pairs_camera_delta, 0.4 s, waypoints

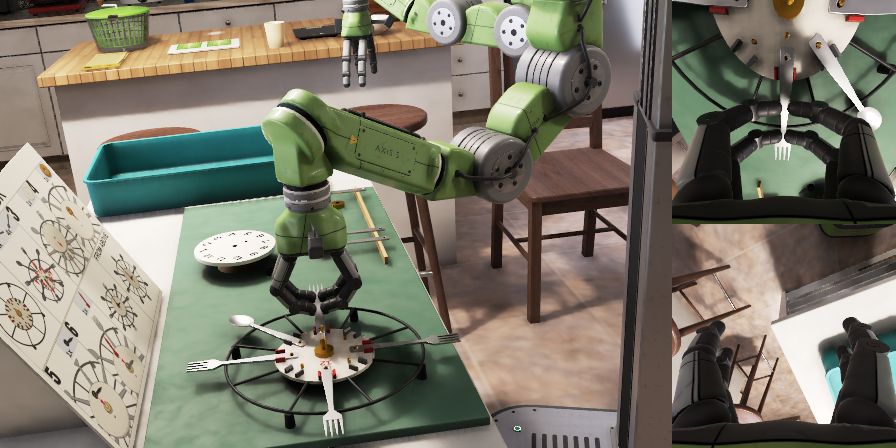R 59 -355 1900, 8 93 37, -23 38 -90, 126, tips 18 -74 147, 18 74 147, -18 74 147, -18 -74 147. L -24 114 1077, 8 93 37, -99 11 -6, 4, tips 19 10 131, 18 -10 131, -18 -9 131, -18 8 131. Base. Camera 1362, -8 -93 -37

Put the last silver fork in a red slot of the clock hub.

R: position x=+0 y=+0 z=+0 index index_x=+0 index_y=+0 index_z=+0 middle middle_x=+0 middle_y=+0 middle_z=+0 ring ring_x=+0 ring_y=+0 ring_z=+0 | L: position x=+1 y=+1 z=+1 rotation rx=+0.0 ry=+0.0 rz=-0.1 grip=-4 thumb thumb_x=+0 thumb_y=-8 thumb_z=-5 index index_x=+0 index_y=+13 index_z=-8 middle middle_x=+0 middle_y=+13 middle_z=-9 ring ring_x=+0 ring_y=-14 ring_z=-9 | base forward=+0 left=+0 turn_left=+0.0
